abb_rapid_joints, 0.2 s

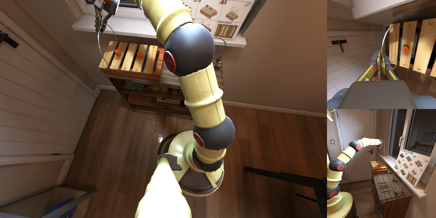R joints -38 24 16 49 30 68 33, 576 589 256, 1 60 -80, -1 -80 -60, 4. Torso joints 23. Base. Camera 32 203 627, 36 4 -93, 12 -99 0
MoveAbsJ [-37.9,24.0,16.5,49.5,30.1,67.7,32.7], vmax, fine, tool0;
g_MoveTo 3.6;
Set_torso [22.7];
Set_base [0.0,0.0,0.0];

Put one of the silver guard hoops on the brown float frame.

MoveAbsJ [-37.7,24.1,17.4,50.1,31.0,67.2,30.2], vmax, fine, tool0;
g_MoveTo 0.0;
Set_base [0.0,0.1,0.0];
